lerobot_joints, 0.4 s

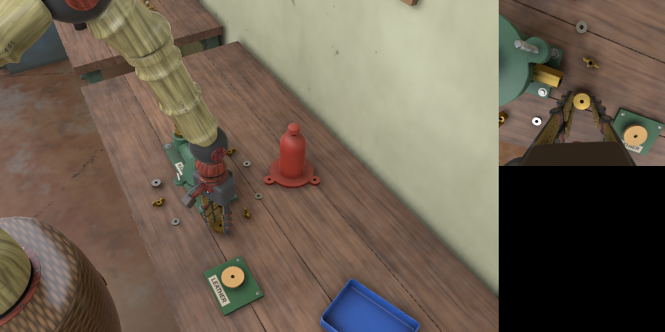R joints 12 23 40 99 1 17 -16, 497 -99 34, 0 0 -100, 5 -100 0, 33. Torso joints 356. Camera 100 -603 902, 49 48 -72, 67 -74 -3
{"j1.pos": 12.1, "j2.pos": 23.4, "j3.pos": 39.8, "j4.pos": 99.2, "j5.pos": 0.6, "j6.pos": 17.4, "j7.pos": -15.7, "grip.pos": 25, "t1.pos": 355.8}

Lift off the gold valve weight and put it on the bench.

{"j1.pos": 12.1, "j2.pos": 24.4, "j3.pos": 40.2, "j4.pos": 98.6, "j5.pos": 0.6, "j6.pos": 16.7, "j7.pos": -15.6, "grip.pos": 20, "t1.pos": 355.8}
